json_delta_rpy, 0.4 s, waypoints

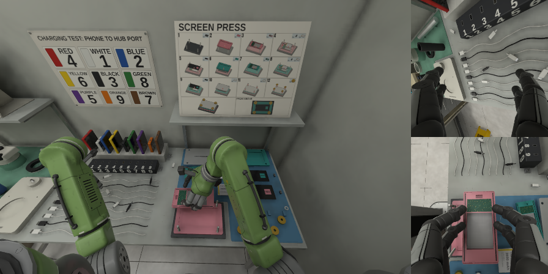R 376 71 136, 1 46 -89, 100 1 2, 45, tips 18 -31 147, 18 31 147, -18 35 148, -18 -36 148. L 417 505 130, 19 47 -86, -26 -82 -51, 126, tips 18 74 147, 18 -74 146, -18 -74 146, -18 74 147. Base. Camera 115 5 654, 74 3 -67, 4 -100 0

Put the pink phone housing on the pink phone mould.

{"right": {"position": {"x": -38.0, "y": -19.7, "z": -54.5}, "rotation": {"roll": 2.6, "pitch": 1.1, "yaw": 0.5}, "thumb": {"thumb_x": 0.0, "thumb_y": -0.2, "thumb_z": 0.0}, "index": {"index_x": 0.0, "index_y": 0.5, "index_z": 0.2}, "middle": {"middle_x": 0.0, "middle_y": -17.5, "middle_z": -4.6}, "ring": {"ring_x": 0.0, "ring_y": 18.5, "ring_z": -4.6}}, "left": {"position": {"x": 0.1, "y": -0.6, "z": 0.5}, "rotation": {"roll": 0.1, "pitch": 0.0, "yaw": 0.0}, "thumb": {"thumb_x": 0.0, "thumb_y": -0.1, "thumb_z": 0.0}, "index": {"index_x": 0.0, "index_y": 0.2, "index_z": 0.1}, "middle": {"middle_x": 0.0, "middle_y": 0.2, "middle_z": 0.0}, "ring": {"ring_x": 0.0, "ring_y": 0.1, "ring_z": -0.1}}}
